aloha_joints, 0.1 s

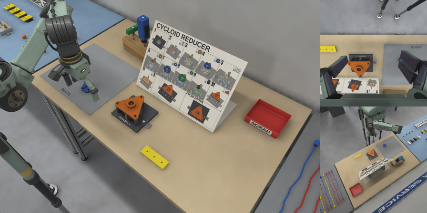R joints -13 115 53 118 -131 -107 -119, 401 -263 200, 0 0 -100, 0 100 0, 120. Torso joints 585. Base. Camera 131 -857 831, 47 43 -77, 65 -76 -2
[-0.229, 1.999, 0.924, 2.054, -2.280, -1.867, -2.081, 1.00, 0.585, 0.000, 0.000, 0.000]

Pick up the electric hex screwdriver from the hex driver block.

[-0.258, 1.976, 0.915, 2.053, -2.268, -1.889, -2.047, 1.00, 0.585, 0.000, 0.000, 0.000]
